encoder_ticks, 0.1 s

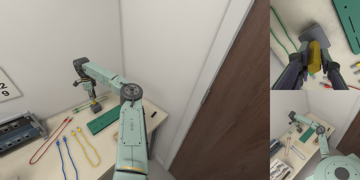R joints 24 99 -83 64 -85 100 -47, 855 95 123, 0 0 -100, -100 4 0, 20. Torso joints 619. Base. Camera 240 -27 567, 79 -25 -57, -30 -95 0
2317,3178,1105,2773,1082,3189,1514,20,619,0,0,2048

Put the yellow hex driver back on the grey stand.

2318,3178,1105,2774,1082,3189,1515,44,619,0,0,2048
